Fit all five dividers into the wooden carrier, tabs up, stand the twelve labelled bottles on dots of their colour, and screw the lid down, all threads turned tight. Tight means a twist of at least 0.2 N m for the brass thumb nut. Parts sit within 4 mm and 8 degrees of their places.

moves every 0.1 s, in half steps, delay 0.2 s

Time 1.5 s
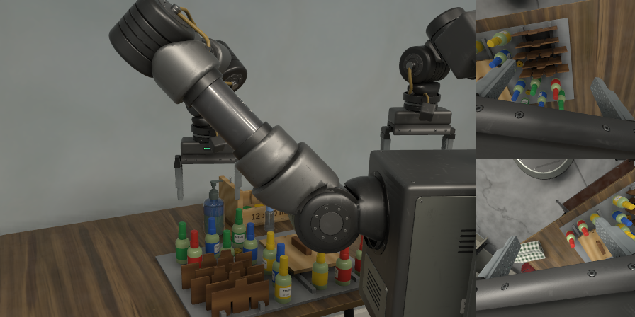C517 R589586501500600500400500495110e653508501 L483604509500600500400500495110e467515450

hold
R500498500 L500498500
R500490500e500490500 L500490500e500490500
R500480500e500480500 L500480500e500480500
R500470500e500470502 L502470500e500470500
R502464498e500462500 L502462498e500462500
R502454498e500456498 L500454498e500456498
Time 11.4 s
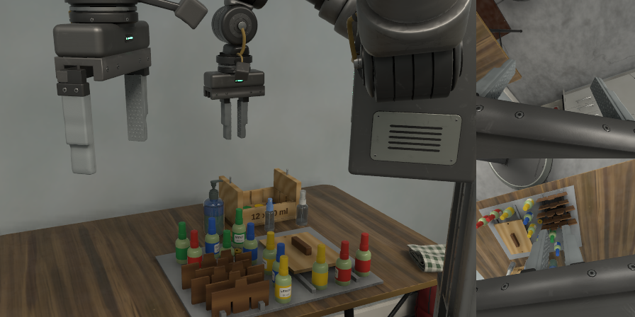C517 R497570501500600500407500462020e499474557 L468541377500600500479500402110e521451346

R489570536500542500500
R491568536500540500500e489552524
R491568536500540500500
R491568536500542502500
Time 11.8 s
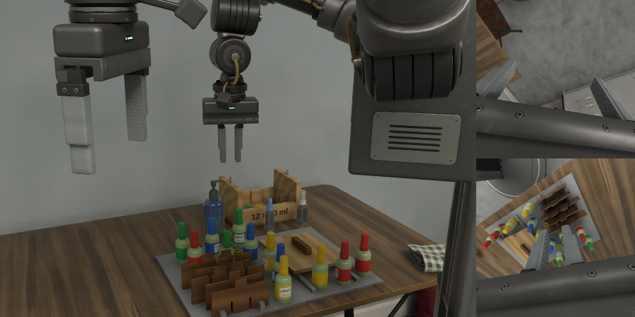C517 R495585508500600500400500491020e495487562 L468541377500600500479500402110e521451346

R491568534500542502500
R489568534500540500500
R489570534500540500500
R491570536500540500500
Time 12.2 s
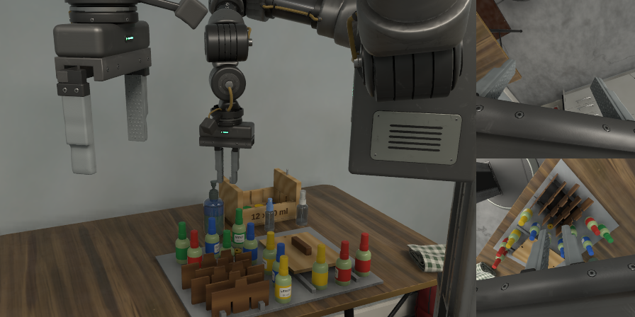C517 R493599515500600500402500521020e493498568 L468541377500600500479500402110e521451346

R491568536500540500500
R491568536500542500500
R491568536500542502500e509552524
R491570536500540502500
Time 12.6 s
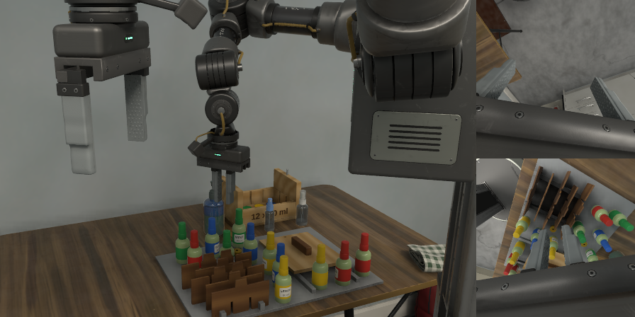C517 R490614523500600500412501548020e494511574 L468541377500600500479500402110e521451346

R489570536500540500500
R489568534500540500500
R489568534500540500500
R491572534500540502500
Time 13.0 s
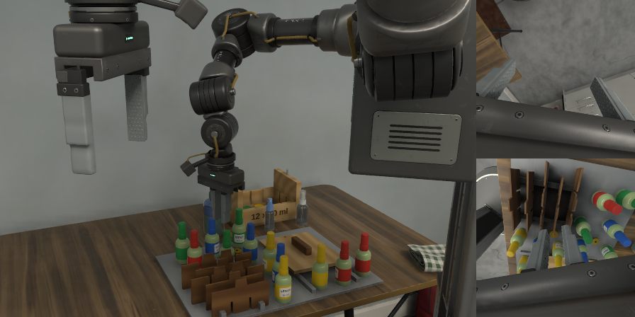C517 R488628530500600500430500572020e496523580 L468541377500600500479500402110e521451346

R491574534500540502500
R493566526500530500500
R495552516500518500500
R498530508500510500500
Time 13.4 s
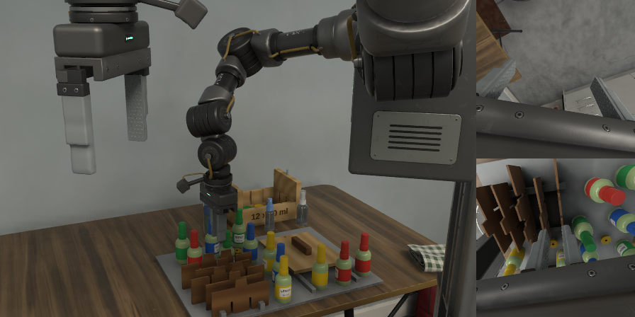C517 R486643537500600500453500588020e500535584 L468541377500600500479500402110e521451346

hold
R500500498500500502500
hold
hold
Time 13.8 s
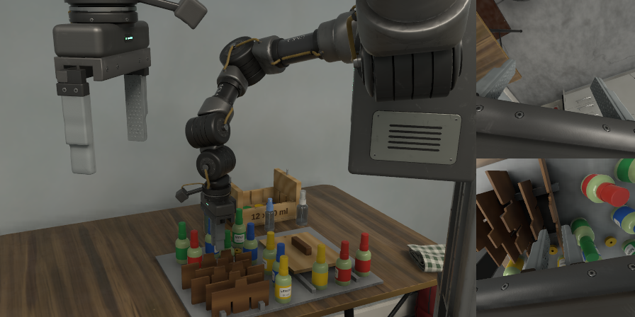C517 R486649539500600500459500591020e502540584 L468541377500600500479500402110e521451346

R498516502
R494536504
R496548504e497528482
R500550500e499530482
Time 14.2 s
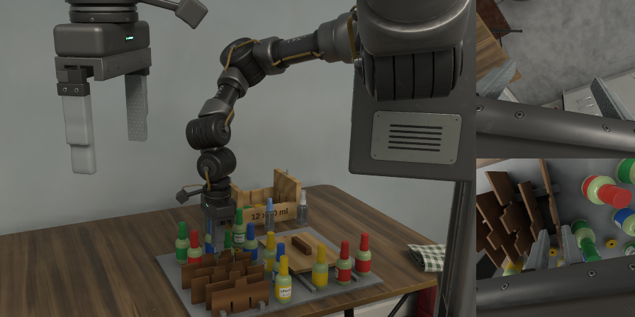C517 R485651539500600500459500591020e502541584 L469541377500600500479500402110e521451346

R500542500
R502532500
R500516500
hold
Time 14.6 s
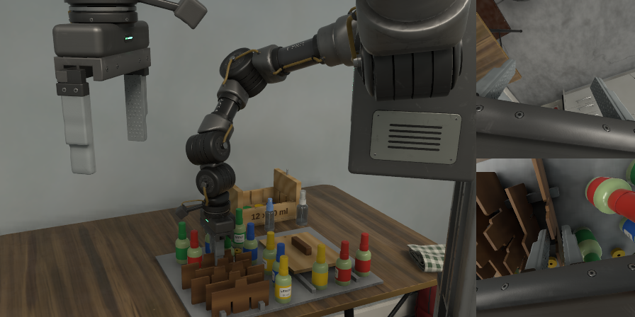C517 R485660539500600500459500591020e502547581 L468541377500600500479500402110e521451346

hold
R500500500
hold
R500500500502500500480
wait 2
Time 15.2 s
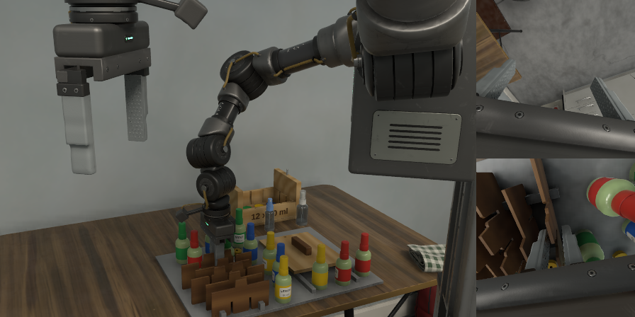C517 R485662539500600500459500591020e502549580 L468541377500600500479500402110e521451346

hold
hold
hold
R500490500
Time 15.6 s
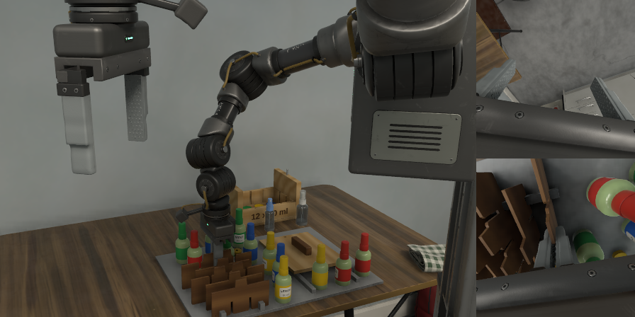C517 R485662539500600501458499591004e502549580 L468541377500600500479500402110e521451346

R500472500
R500444500
R500420500
R500400500
R500388502
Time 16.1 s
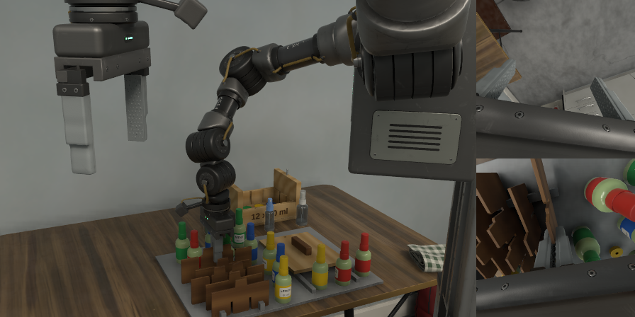C517 R485656539500600501458499591004e502545582 L468541377500600500479500402110e521451346

R502386512e503412530
R507392528e513412536
R512404550500502498500
R517424575498504498500
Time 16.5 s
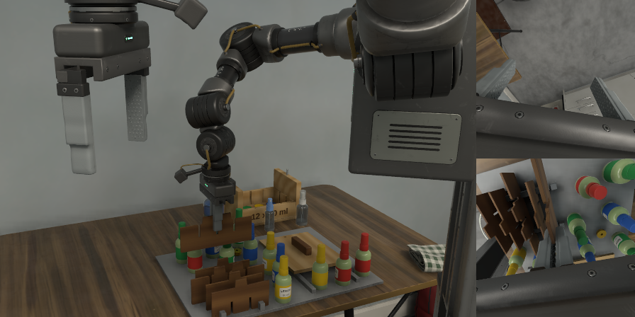C517 R485634540499600500458499591004e502529587 L468541377500600500479500402110e521451346

R522452595498506498500
R524474609500508500500
R526490613502508500500
R526498613502506500500e580488561
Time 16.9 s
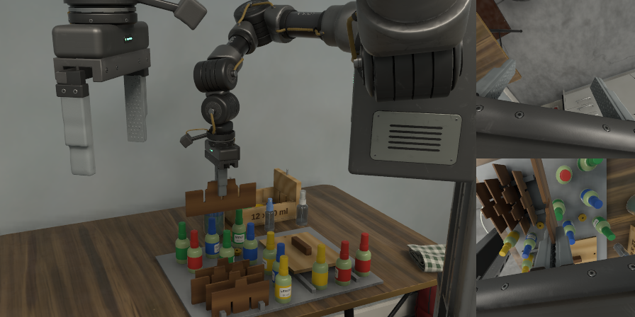C517 R488618554500600500461500592004e512516600 L468541377500600500479500402110e521451346

R524500611500506500500e588498561
R524500611500506500500e592510556
R526500613500508500500e588510547
R526500613502508500500
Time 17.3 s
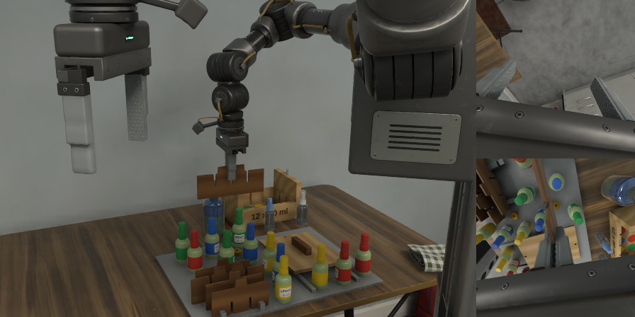C517 R493616577500600500465500594004e530514614 L468541377500600500479500402110e521451346

R524498615502506500500
R524500613500506500500
R524500611500506500500e561512522
R526500611502508500500e553514516
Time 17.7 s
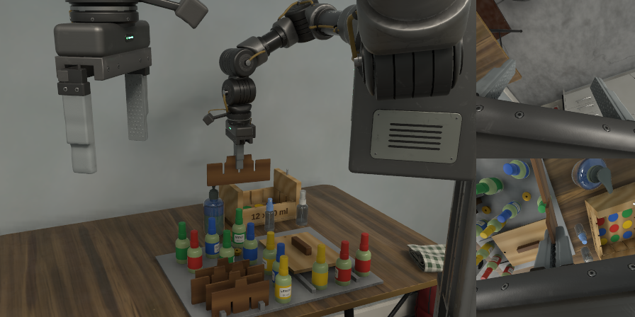C517 R499616601500600500470500595004e546516623 L469541377500600500479500402110e521451346

R526500613502508500500e540508510
R524498613500506500500
R524502613500506500500
R524508613502506500500
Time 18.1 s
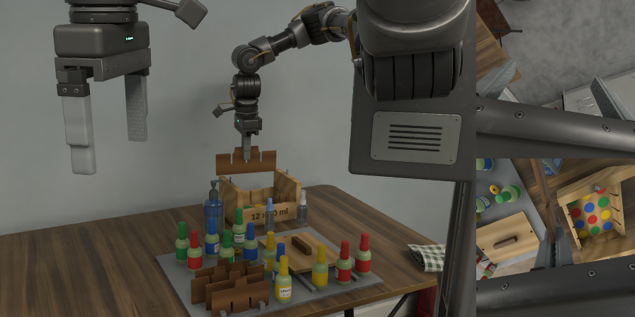C517 R504616624500600500475500597004e557518626 L469541377500600500479500402110e521452346

R524524607502506500500
R522544593502506500500
R515556567
R507556536502502500500
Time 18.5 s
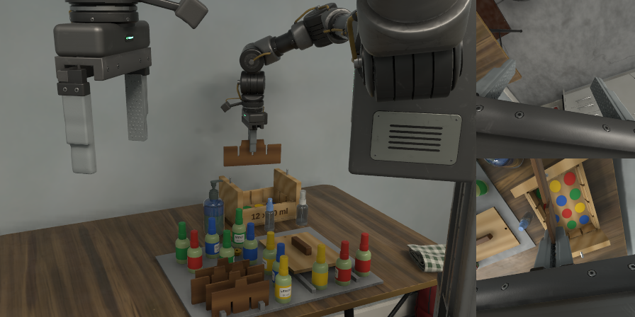C517 R509619648500600499479501598004e558520626 L469541377500600500479500402110e521451346

R500542512
hold
R500502498
hold
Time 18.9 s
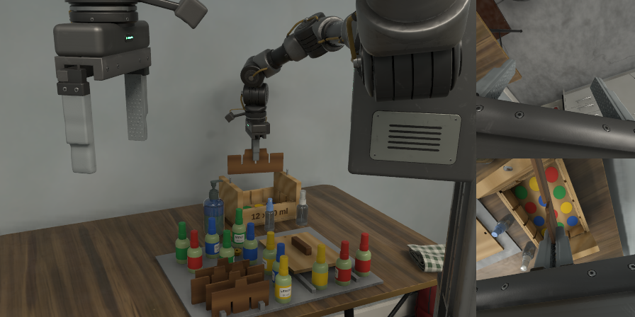C517 R511629657500600500481500598004e553527624 L468541378500600500479500402110e521451346

hold
R502512500
R504524500
R502532498500494500500
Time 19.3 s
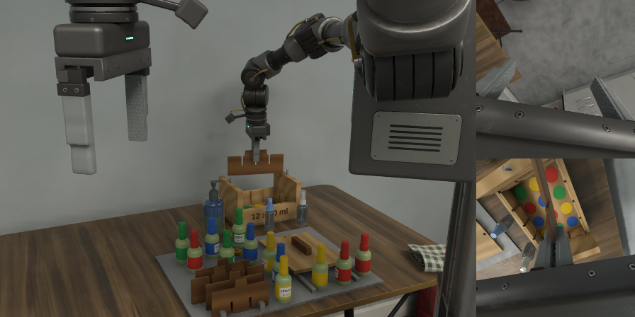C517 R511629657500600500481500598004e553527624 L469541377500600500479500402110e521451346

R500536498500486502500
R502542500500478502500
R502544500500472500500
R500546500500474500500
